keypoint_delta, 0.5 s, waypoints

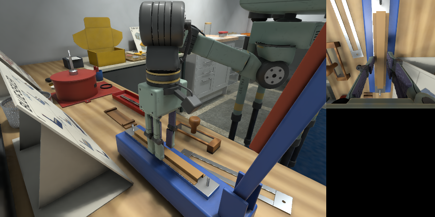R 0 257 324, 0 100 0, -74 0 -67, 32. Base. Camera 1161, 0 46 89, 100 0 0

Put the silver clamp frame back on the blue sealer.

R582468501518499525483500479 B500500500
